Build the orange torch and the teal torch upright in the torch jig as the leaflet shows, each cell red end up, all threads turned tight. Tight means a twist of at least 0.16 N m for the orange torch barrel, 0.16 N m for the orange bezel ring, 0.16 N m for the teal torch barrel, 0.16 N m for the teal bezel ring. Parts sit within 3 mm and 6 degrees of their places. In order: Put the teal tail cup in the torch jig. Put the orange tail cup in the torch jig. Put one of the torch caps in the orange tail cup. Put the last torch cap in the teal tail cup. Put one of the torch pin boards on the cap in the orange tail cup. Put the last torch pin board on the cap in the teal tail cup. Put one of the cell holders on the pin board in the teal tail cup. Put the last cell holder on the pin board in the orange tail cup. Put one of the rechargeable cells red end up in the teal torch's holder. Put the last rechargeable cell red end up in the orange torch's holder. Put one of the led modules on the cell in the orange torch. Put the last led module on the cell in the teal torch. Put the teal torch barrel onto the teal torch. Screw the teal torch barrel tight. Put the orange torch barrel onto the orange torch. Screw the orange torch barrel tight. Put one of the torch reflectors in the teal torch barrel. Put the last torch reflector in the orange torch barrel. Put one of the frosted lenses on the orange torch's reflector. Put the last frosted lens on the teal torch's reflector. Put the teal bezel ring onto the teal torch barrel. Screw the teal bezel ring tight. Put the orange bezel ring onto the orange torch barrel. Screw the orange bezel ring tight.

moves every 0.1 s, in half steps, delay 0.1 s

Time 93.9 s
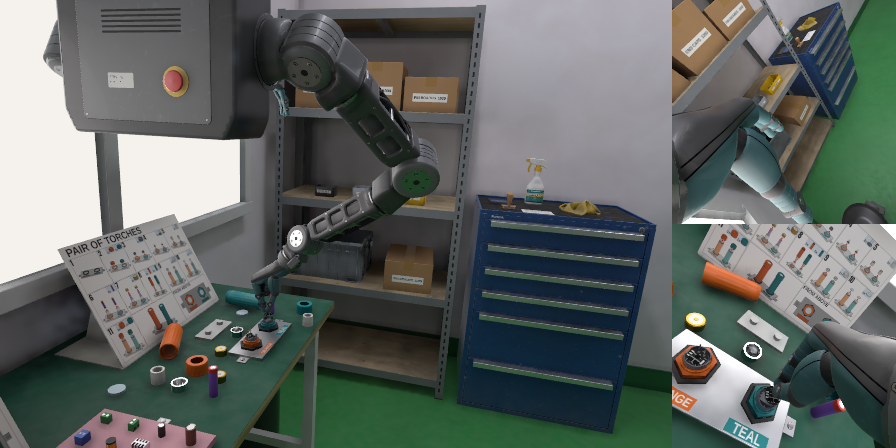C513 R459624527500600500403500525000t516540624i518548625m506545563r490543556e544522487 L446493632500600500424500436096t515512623i521394624m504394625r487393622e396502557

R494508500497516480500
R498512501498512487500
R499508502500506494500
hold
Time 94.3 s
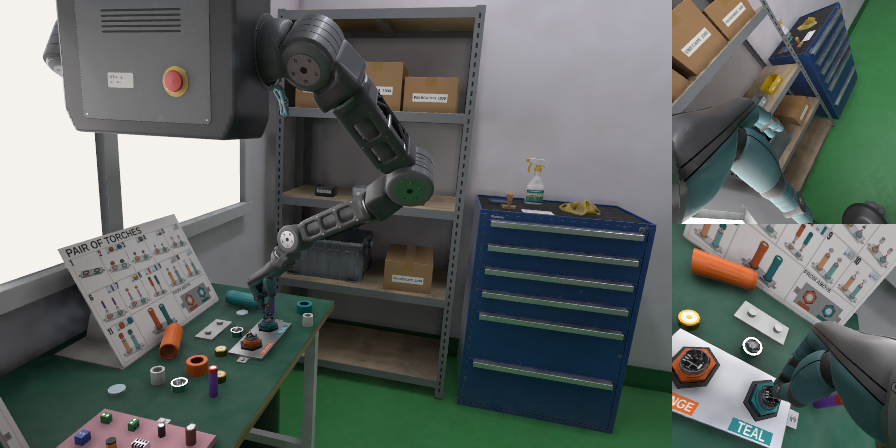C513 R458626527512599497407513535000t516540624i518548625m506545563r490543556e541527484 L446493632500600500424500436096t515512623i521394624m504394625r487393622e396502557

hold
hold
R500502500
R501504498502500499500
R501504498
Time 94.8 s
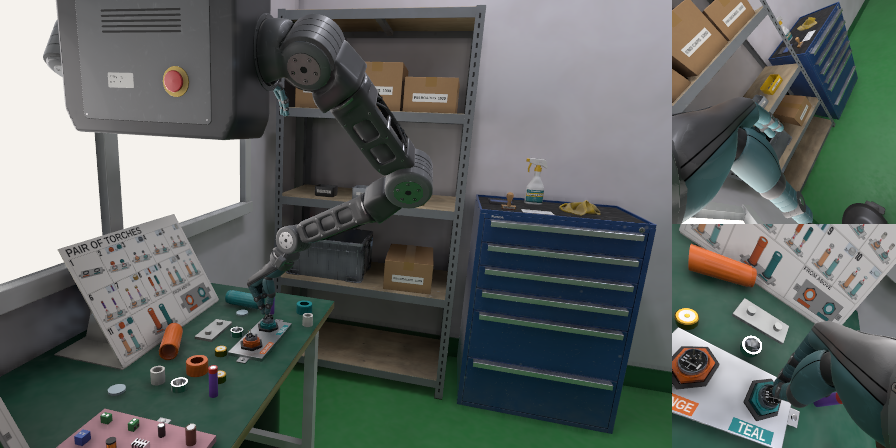C513 R458626527513599497407513535000t516540624i518548625m506545563r490543556e541527484 L446493632500600500424500436096t515512623i521394624m504394625r487393622e396502557

R501504498502498499500
hold
R498502499
R496502501
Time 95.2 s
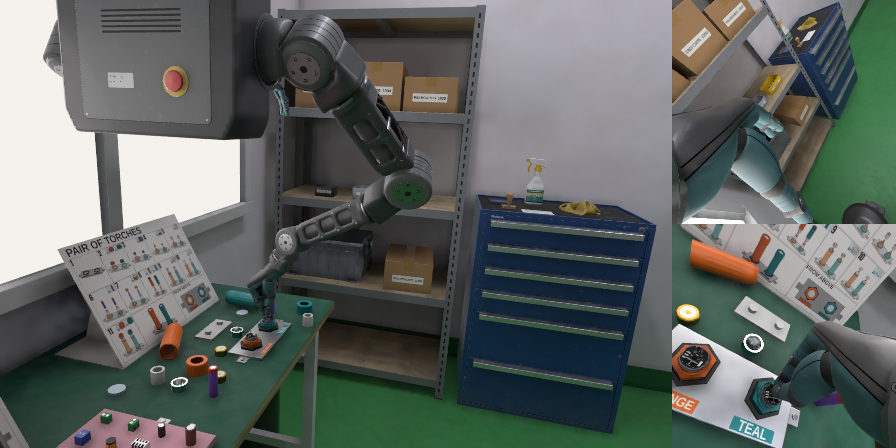C513 R459627527514599499407513535000t516540624i518548625m506545563r490543556e541528483 L446493632500600500424500436096t515512623i521394624m504394625r487393622e396502557

hold
R500500500501500504500t504513496i500492497
R504500499504500509500
R507502498502500513500
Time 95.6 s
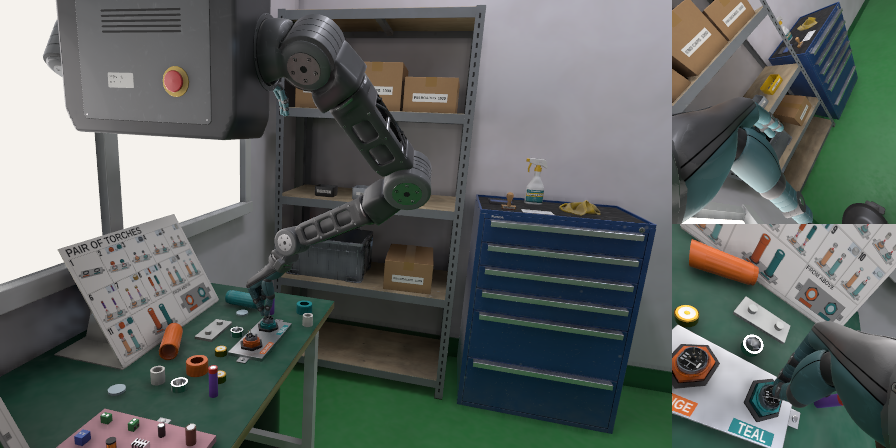C513 R458627527512599499407511535000t516540624i518549625m506545563r490543556e541528483 L446493632500600500424500436096t515512623i521394624m504394625r487393622e396502557

R505502497502500513500
R502502499502500513500
R504502499502500513500
hold
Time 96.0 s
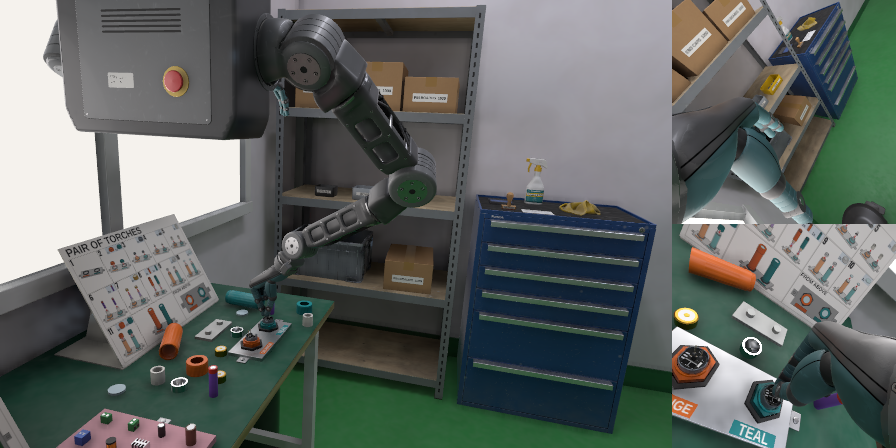C513 R458627527502600501406502535000t516540624i517549625m506545563r490543556e543526483 L446493632500600500424500436096t515512623i521394624m504394625r487393622e396502557

R504500501501500502500
R498500499
hold
Rt503509497i501494498
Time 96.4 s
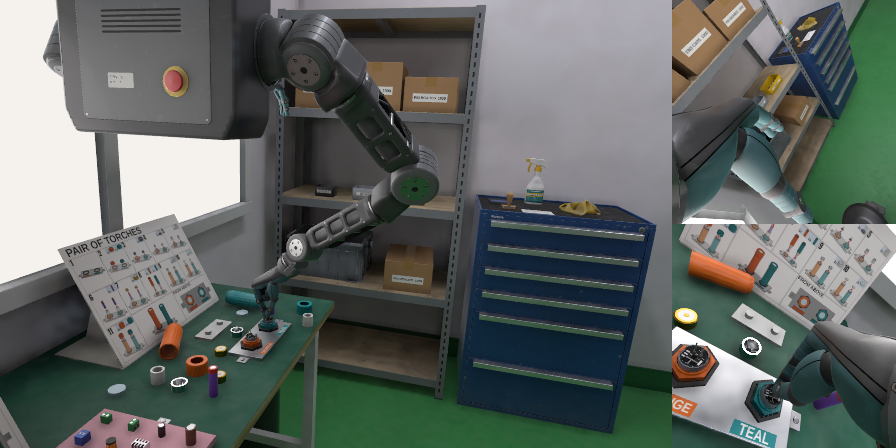C513 R459627527500600502406499535000t516540624i517549625m506545563r490543556e544525483 L446493632500600500424500436096t515512623i521394624m504394625r487393622e396502557

Rt501503499i500498499
Rt500499500i500501500
Rt500497500i499503501
Rt500496499i499506501
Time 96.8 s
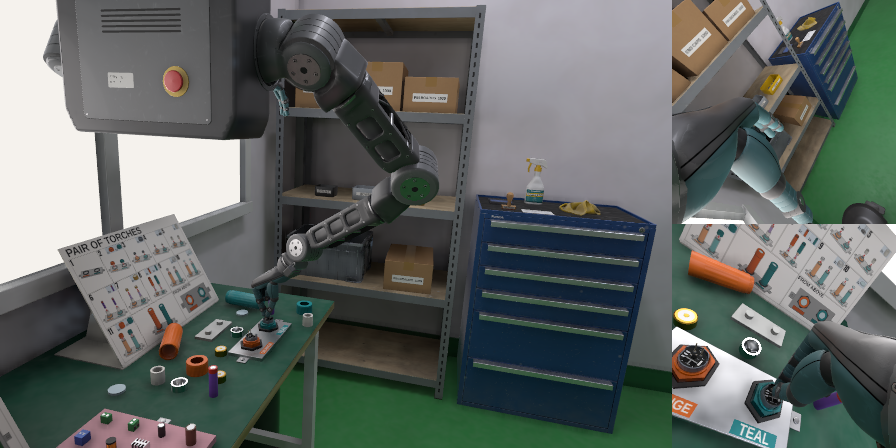C513 R459627527500600502406499535000t516538625i517549625m506545563r490543556e544525483 L446493632500600500424500436096t515512623i521394624m504394625r487393622e396502557

Rt500490499i497519501m500499505r500498504
Rt500491500i498514500m500498507r500499505
Rt499497500i499508499m500498507r500499505
Rt500502500i500500499m500501504r500499505
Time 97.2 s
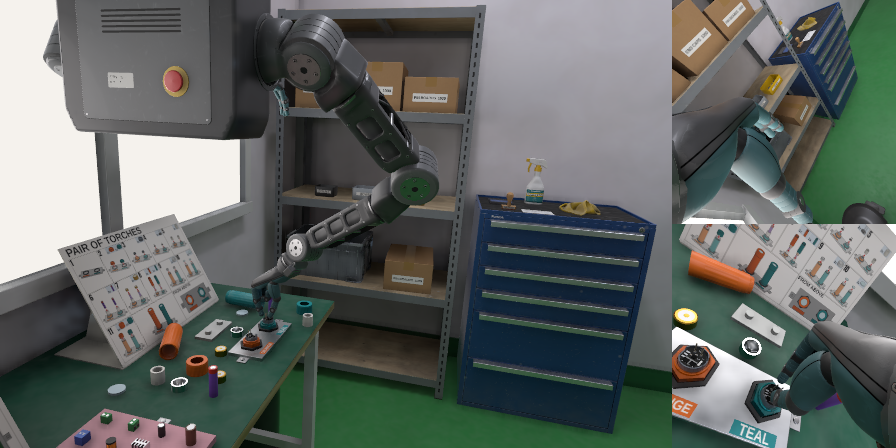C513 R459627527500600502406499535008t515530624i515562626m507544567r490542559e544525483 L446493632500600500424500436096t515512623i521394624m504394625r487393622e396502557

Rm500501503r500499505
Rm500500502r500499504
Rm500499503
Rm500500502
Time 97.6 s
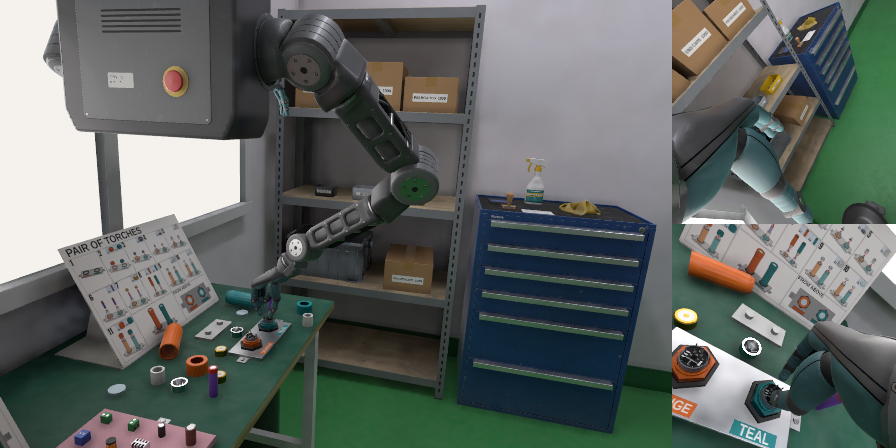C513 R459627527500600502406499535006t515532624i515562625m507544572r490541566e544525483 L446493632500600500424500436096t515512623i521394624m504394625r487393622e396502557

hold
R500496500
R500478500
R500460500
R500454500
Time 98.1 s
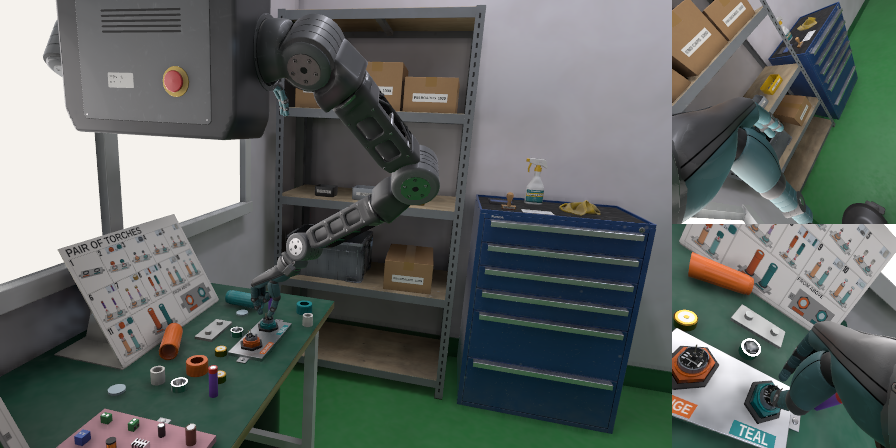C513 R459625527500600502406499535006t515532624i515562625m507544574r490541566e546524482 L446493632500600500424500436096t515512623i521394624m504394625r487393622e396502557

R500462500
R500476500
hold
hold
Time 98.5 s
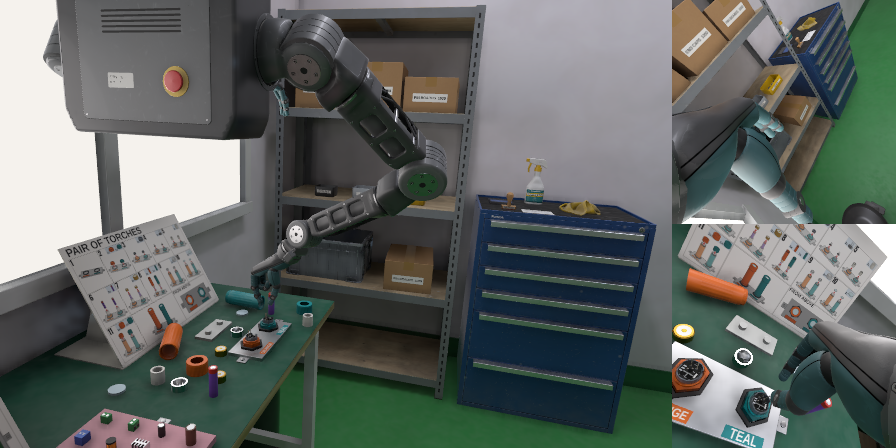C513 R459618527500600502406499535006t515532624i515562625m507544574r490541566e548522481 L446493632500600500424500436096t515512623i521394624m504394625r487393622e396502557

hold
hold
Rt499495502i500506502m499500505
Rt499482503i499520503m499504522
Rt500468501i505533501m497525543
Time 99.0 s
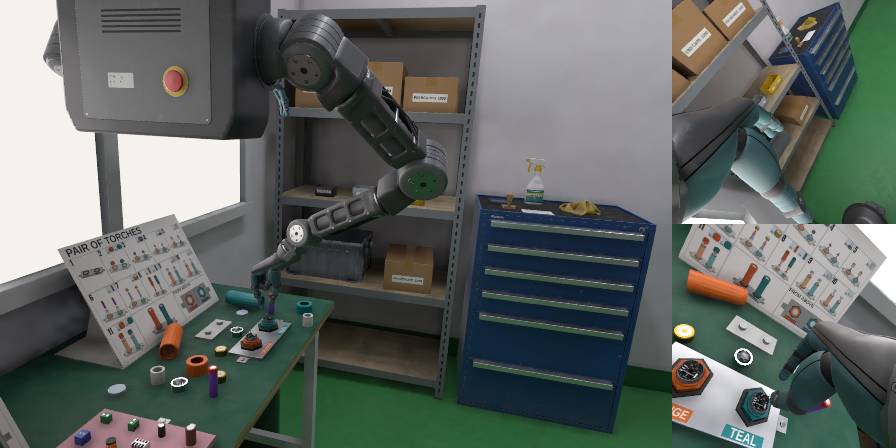C513 R459618527500600502406499535011t515529625i515566627m506544577r490541566e548522481 L446493632500600500424500436096t515512623i521394624m504394625r487393622e396502557

Rt500464497i508534497m499555544
Rt501473496i507524496m499551528
Ri505512497m503538508
Rm502517500
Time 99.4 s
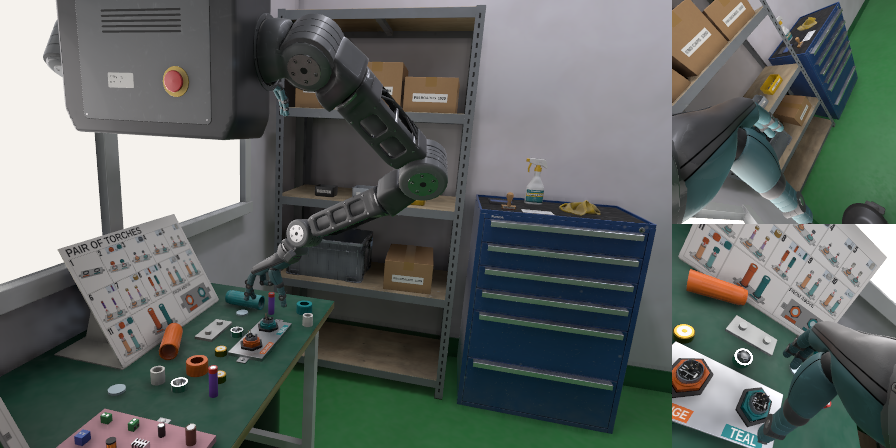C513 R459618527500600502406499535093t515491624i522604625m504595626r490541566e548522481 L446493632500600500424500436096t515512623i521394624m504394625r487393622e396502557

Rm502508499
hold
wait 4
R504500501t500502501i500498501m500499500
R522500509500498500500t499517501i500488501m500488500
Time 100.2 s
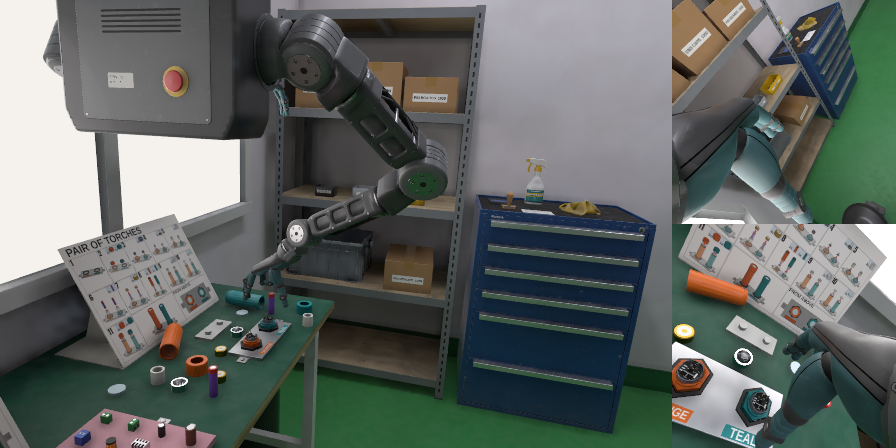C513 R459618527500600502406499535096t516488623i524605625m507606625r490541566e548522481 L446493632500600500424500436096t515512623i521394624m504394625r487393622e396502557

R547502518500496500500t499516501m500488500
R569504526498492499500t500512500i500489499m500488500
R581506530498492499500i500490499m500488500
R584508533498492499500t501502498i500488500m500488500
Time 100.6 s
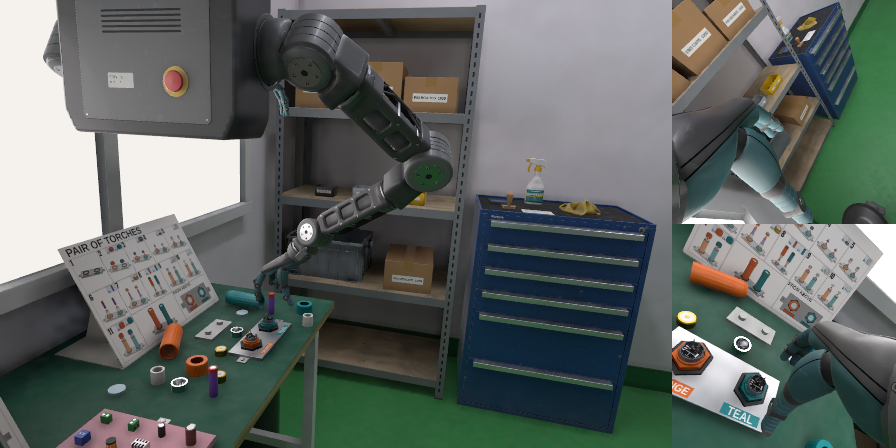C513 R467619530500600502405499532075t514503626i524592625m507594625r490541566e551517484 L446493632500600500424500436096t515512623i521394624m504394625r487393622e396502557

R581508530498492499500t500501498i500487500m500488500
R566504525498492499500t500510499i500494500m500489500
R549502518t500512500i500495500m500495500
R526502510t500506500i500499500e502498499
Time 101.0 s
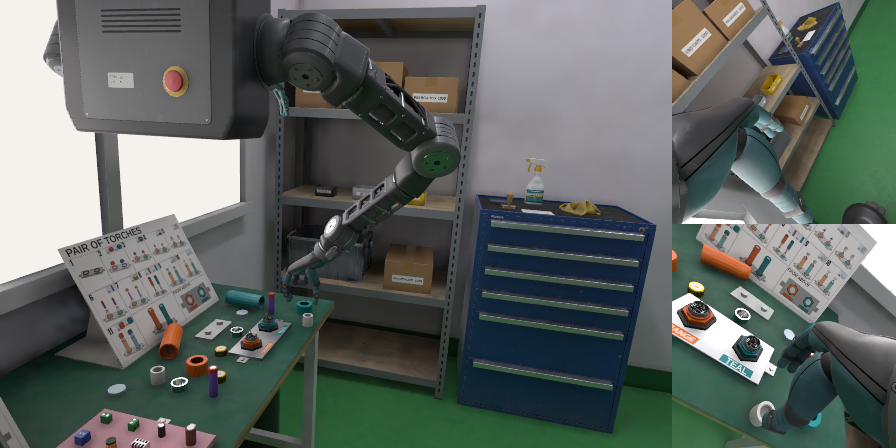C513 R484620537500600501403500526053t515510624i524578625m506578625r490541566e554511485 L446493632500600500424500436096t515512623i521394624m504394625r487393622e396502557

Rt500502500i500495500m500497500r500500499
Rt500503500i500498500m500497500r500499500
Rt500504500m500498500
R500504500i500499500m500499500
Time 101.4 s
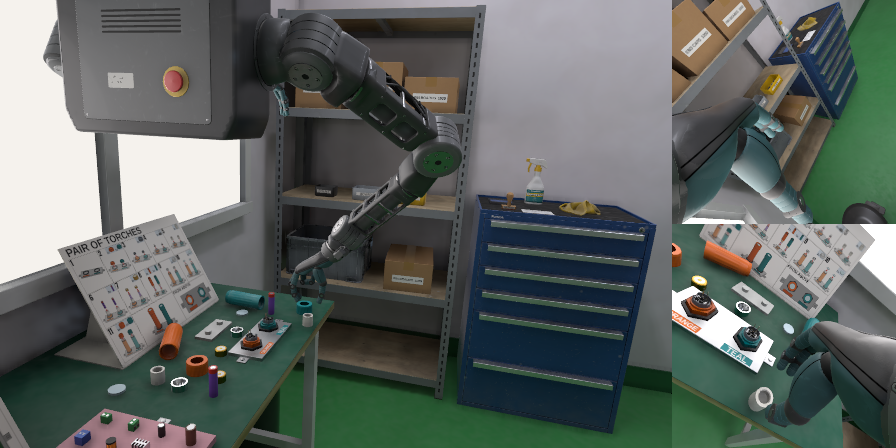C513 R487620537500600500403500526044t515516624i524575625m506575625r490540566e554510486 L446493632500600500424500436096t515512623i521394624m504394625r487393622e396502557

R499522502i500501500
R500540500t500503500i500498500m500498500r500501500
R498548499t500501500i500501500m500501500
R500544500m500501500
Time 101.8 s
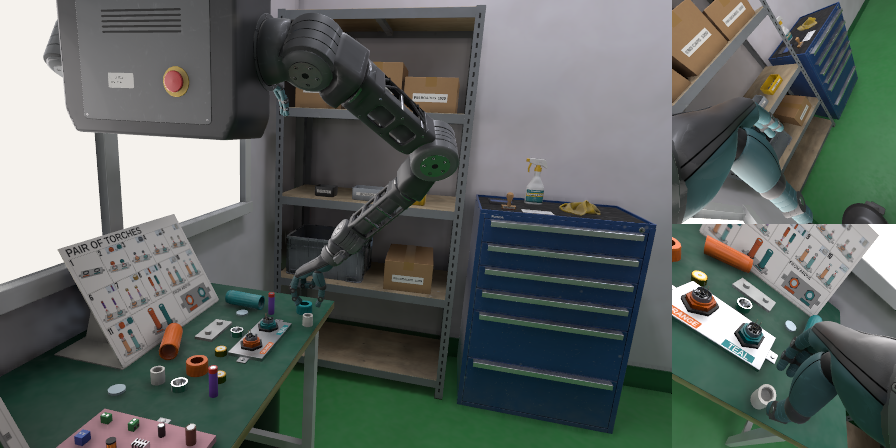C513 R487625537500600500403500526040t515519624i524574625m506574625r490540566e551515485 L446493632500600500424500436096t515512623i521394624m504394625r487393622e396502557

R500538500500498500500i500501500
R500532500
R500520500500500500500
R500508500
